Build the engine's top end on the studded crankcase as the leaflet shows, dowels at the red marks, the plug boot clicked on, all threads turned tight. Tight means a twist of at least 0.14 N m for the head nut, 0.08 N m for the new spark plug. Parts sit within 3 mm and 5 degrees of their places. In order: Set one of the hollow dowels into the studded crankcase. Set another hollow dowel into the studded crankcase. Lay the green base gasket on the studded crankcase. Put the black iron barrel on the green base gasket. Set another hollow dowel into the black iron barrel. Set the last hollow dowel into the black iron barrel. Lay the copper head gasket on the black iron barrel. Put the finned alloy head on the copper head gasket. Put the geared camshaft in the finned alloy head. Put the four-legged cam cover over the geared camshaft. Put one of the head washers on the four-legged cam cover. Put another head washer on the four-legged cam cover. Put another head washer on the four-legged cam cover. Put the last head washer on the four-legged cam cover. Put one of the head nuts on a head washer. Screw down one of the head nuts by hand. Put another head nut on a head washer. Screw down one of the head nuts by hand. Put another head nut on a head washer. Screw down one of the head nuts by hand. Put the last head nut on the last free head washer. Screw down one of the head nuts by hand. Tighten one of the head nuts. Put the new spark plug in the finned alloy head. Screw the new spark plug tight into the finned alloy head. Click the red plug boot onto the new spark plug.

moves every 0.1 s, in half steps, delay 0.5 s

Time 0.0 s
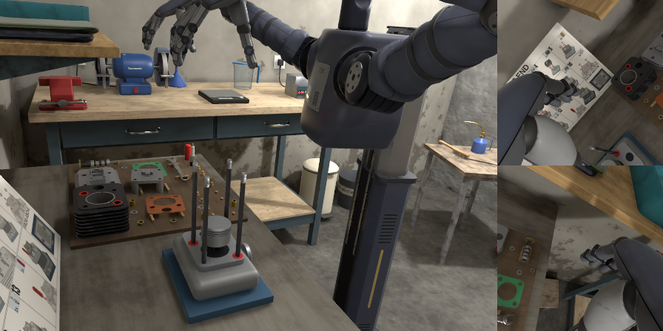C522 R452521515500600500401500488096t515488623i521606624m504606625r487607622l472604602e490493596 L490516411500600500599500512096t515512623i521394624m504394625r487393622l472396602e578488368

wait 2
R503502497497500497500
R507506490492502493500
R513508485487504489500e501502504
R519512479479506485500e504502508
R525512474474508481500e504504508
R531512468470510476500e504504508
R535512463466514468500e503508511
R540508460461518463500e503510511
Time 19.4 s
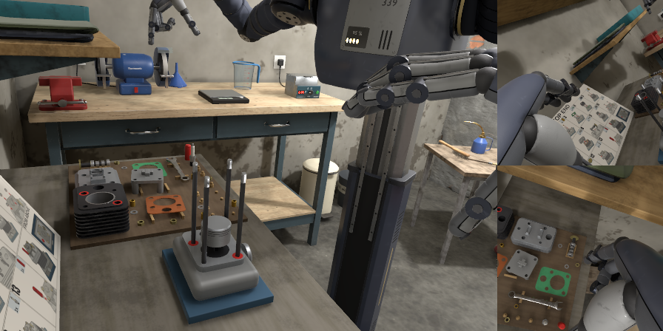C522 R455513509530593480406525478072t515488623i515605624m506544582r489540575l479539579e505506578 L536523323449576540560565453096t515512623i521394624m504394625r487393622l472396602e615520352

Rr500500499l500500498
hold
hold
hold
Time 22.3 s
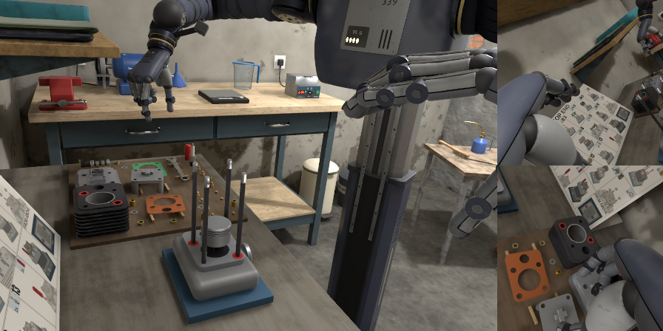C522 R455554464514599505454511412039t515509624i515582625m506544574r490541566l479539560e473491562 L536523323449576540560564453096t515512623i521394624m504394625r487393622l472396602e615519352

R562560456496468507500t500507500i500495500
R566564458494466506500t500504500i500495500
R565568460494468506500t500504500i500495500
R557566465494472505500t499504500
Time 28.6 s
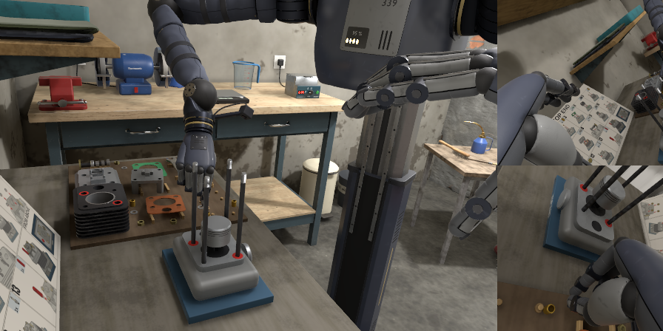C522 R485589433500600500508500400000t515540624i517552626m506544570r490541562l478540556e449498516 L536523323449576540560565453096t515512623i521394624m504394625r487393622l472396602e615520352

R509510518500510500500t500495500i499506500l501499501
R510510516500508500500
R507510511500506500500
Rl500499501
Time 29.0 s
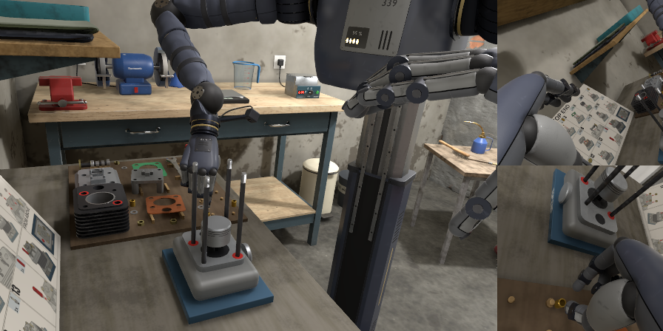C522 R486591435500600500501500400005t515533624i516561625m506544574r490540566l478540558e450502519 L536523323449576540560565453096t515512623i521394624m504394625r487393622l472396602e615520352

hold
hold
R495506496
R490514493
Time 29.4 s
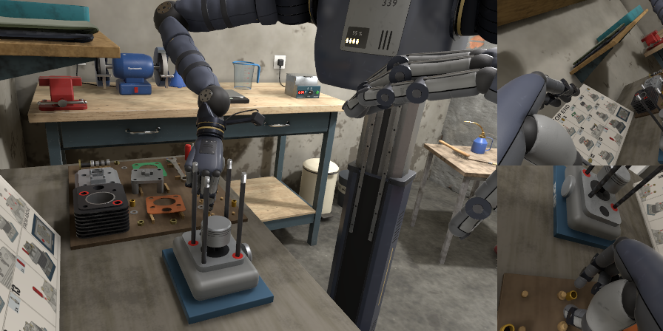C522 R488594439500600500495500400012t515528624i515566625m506544574r490540566l479540559e452505522 L536523323449576540560565453096t515512623i521394624m504394625r487393622l472396602e615520352

R488520492
R490520491
R492518493
R495514494
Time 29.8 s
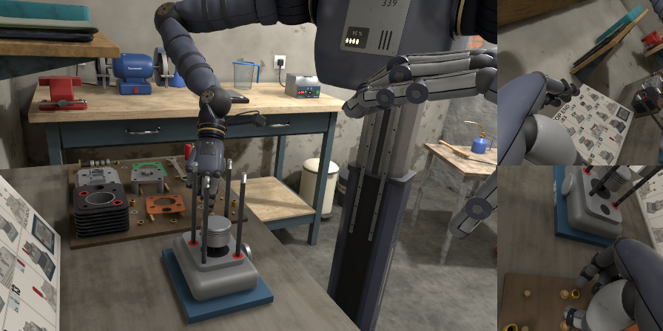C522 R489594439500600500494500400013t515527624i515567625m506544574r490540566l478539560e452505522 L536523323449576540560565453096t515512623i521394624m504394625r487393622l472396602e615520352

R497508497
hold
hold
Rt500503500i500497500
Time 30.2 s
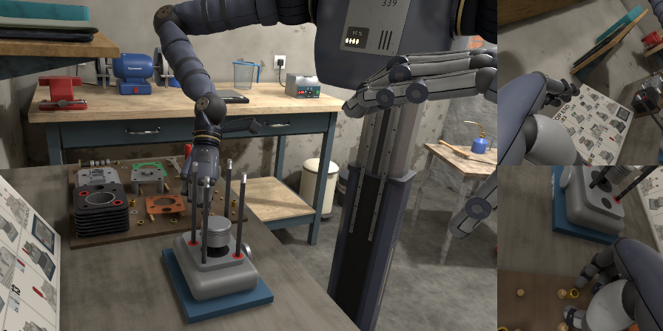C522 R486598437500600500494500400013t515527624i515567625m506544574r490540566l478539560e452507520 L536523323449576540560565453096t515512623i521394624m504394625r487393622l472396602e615520352

Rt500504500
Ri500496500
Rt500503500i500496500
R499502504t500503500i500496500
Ri500495500
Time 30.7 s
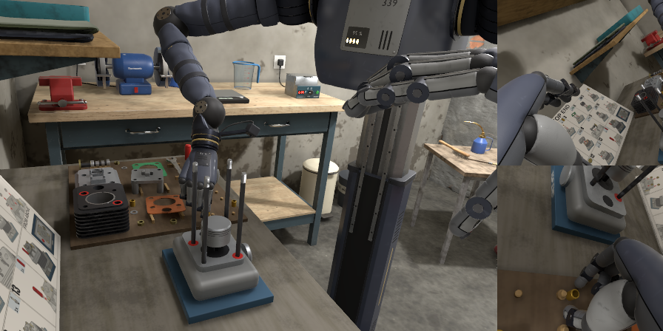C522 R486599436500600500495500400013t515527624i515566625m506544574r490540566l478539560e452508519 L536523323449576540560565453096t515512623i521394624m504394625r487393622l472396602e615520352

Rt500503501i501495500
Rt500503501i501494500
Rt500504500i501493499
Rt500506500i501493500
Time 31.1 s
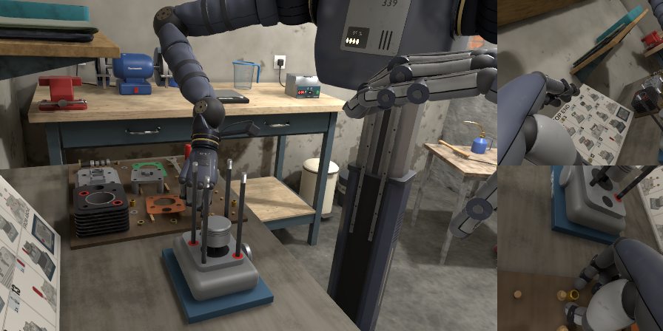C522 R486599436500600500495500400008t515531624i515564626m506544574r490540566l478539560e452508519 L536523323449576540560565453096t515512623i521394624m504394625r487393622l472396602e615520352

Rt500502499i500496499
Rt501506498i501494498m500500499r500500499l501501499
Rt501510496i502489495m500500497r500500497l501500497
Rt501512496l501500497
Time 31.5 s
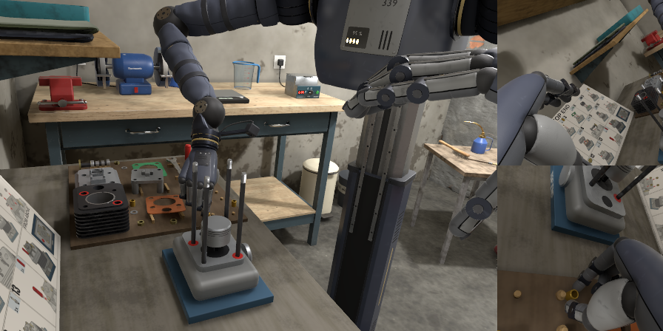C522 R486599436500600500495500400002t515534625i516560626m506544574r490540566l478539560e452508519 L536523323449576540560565453096t515512623i521394624m504394625r487393622l472396602e615520352

Rt501514496i502489495m500500497r500500497l501500497
Ri502488496m500500497r500500497l501501497
Rt502510497i502487496m500500497
Rm500500497r500500497l500500498
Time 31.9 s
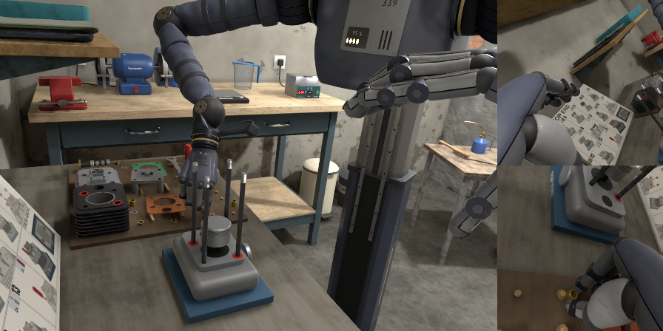C522 R485599436500600500494500400000t515535625i516556627m506544574r490540566l479539560e452508519 L536523323449576540560565453096t515512623i521394624m504394625r487393622l472396602e615520352

Rt504507498m500500497r500500497l500500498
Rt503507498
Rt503500500i501496498m500500501r500500501l500500501
Rt502490501i499507500m500500502
